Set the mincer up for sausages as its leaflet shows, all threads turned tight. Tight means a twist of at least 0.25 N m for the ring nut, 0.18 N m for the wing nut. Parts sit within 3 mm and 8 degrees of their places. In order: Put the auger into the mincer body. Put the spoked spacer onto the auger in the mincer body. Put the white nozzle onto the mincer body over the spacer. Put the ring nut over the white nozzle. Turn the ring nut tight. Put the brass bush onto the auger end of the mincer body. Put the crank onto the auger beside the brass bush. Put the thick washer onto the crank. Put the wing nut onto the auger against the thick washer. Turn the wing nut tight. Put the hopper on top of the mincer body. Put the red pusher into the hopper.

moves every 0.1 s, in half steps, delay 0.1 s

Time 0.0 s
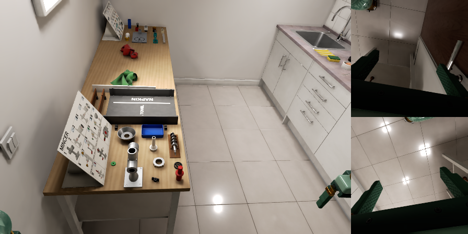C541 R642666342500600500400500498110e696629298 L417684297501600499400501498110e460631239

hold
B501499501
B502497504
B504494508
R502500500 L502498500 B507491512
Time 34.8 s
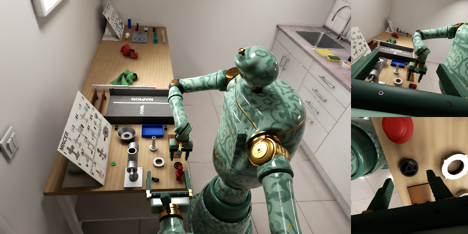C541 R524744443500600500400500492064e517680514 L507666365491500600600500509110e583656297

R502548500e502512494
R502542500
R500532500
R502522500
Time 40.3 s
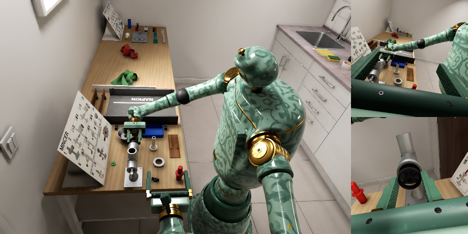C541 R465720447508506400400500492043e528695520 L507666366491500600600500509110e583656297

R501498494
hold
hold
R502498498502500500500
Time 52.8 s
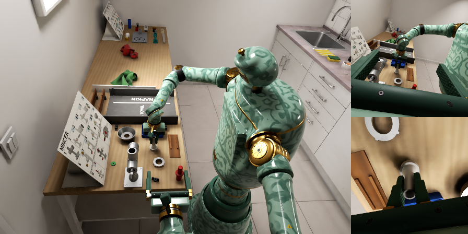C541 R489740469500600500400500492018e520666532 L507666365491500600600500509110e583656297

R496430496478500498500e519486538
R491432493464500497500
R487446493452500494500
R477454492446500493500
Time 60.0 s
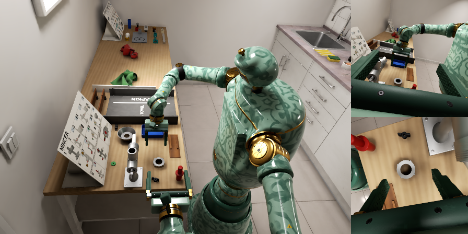C541 R495728447502597476400500494082e517665528 L507666366491500600600500509110e583656297

R516580495542500504500
R510560501532500503500
R506534502
R504510500506500501500
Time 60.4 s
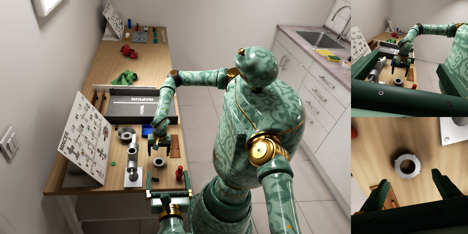C541 R497741447500600499400500494082e513667515 L507666365491500600600500509110e583656297

hold
hold
R502522498
R502544498
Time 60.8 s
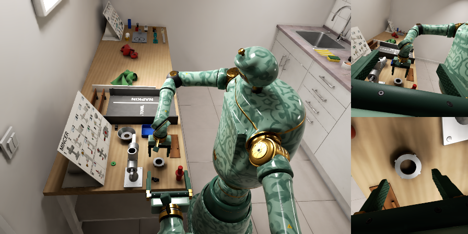C541 R497742447500600500400500494082e513667514 L507666365491500600600500509110e583656297

R502548498
R502540498498502500500
R502530498
R502522500
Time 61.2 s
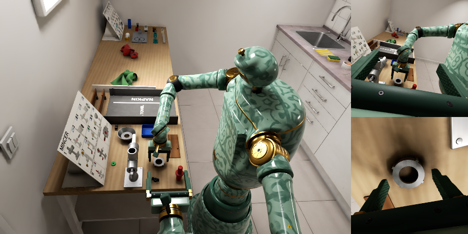C541 R498752446500600500400500495082e514673512 L507666365491500600600500509110e583656297

R500510500
R500504500
hold
hold
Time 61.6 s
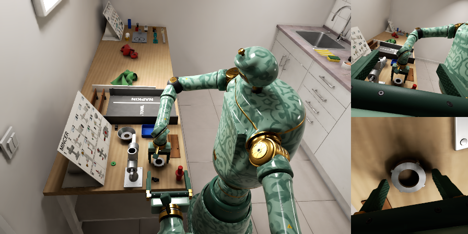C541 R498754446500600500400500495082e514674512 L507666365491500600600500509110e583656297

R502498500500500500460
R502498500500500500460
R500498500500500500460
R500500500500500500490
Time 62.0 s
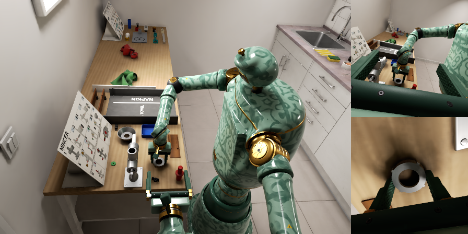C541 R498754446500600500400500495059e514674512 L507666365491500600600500509110e583656297

R500500500500500500490
R502500500500500500490
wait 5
R500488500
R500472500498500500500
R498442502490500499500
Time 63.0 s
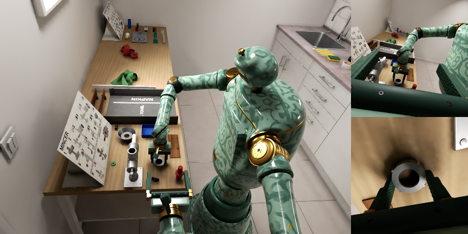C541 R498751446500600499400500495059e514673513 L507666365491500600600500509110e583656297

R496414504482500498500
R487398509466500497500
R479396514454498496500
R470404526446498495500
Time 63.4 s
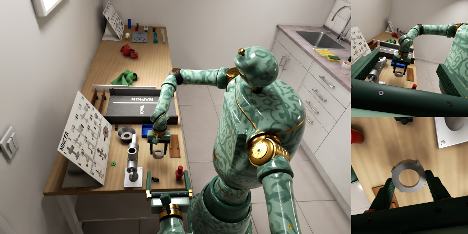C541 R495731448502597477400500494059e517666528 L507666365491500600600500509110e583656297

R461416535444500495500
R452432544444500495500
R446444550446498495500
R441458553444500495500
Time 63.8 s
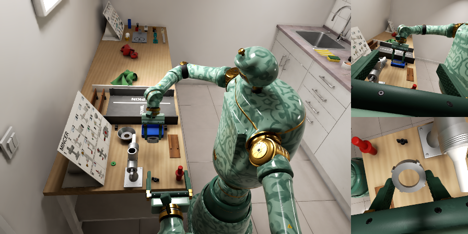C541 R486716456505581442400501493059e528668544 L507666365491500600600500509110e583656297

R439470555444500495500
R439484551444500495500
R442496545446500497500
R447510534444500497500
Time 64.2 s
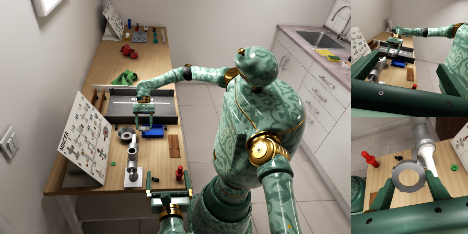C541 R475712466508556417400502492059e533674547 L507666366491500600600500509110e583656297

R454520524444500497500
R465532509446502495500
R474540496448502496500
R485540485456502496500
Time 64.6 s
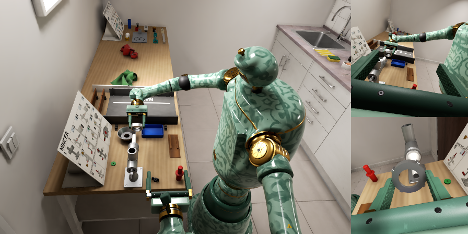C541 R465718470509515401400501491059e529687533 L507666366491500600600500509110e583656297

R491530483468500499500
R497516488482500498500
R501504494494500499500
hold
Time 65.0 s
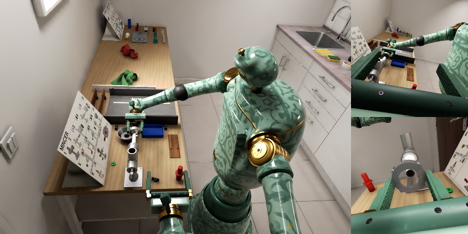C541 R464722468508499400400500492059e525691520 L507666365491500600600500509110e583656297

hold
R499502494
R499504484
R501502470498500500500
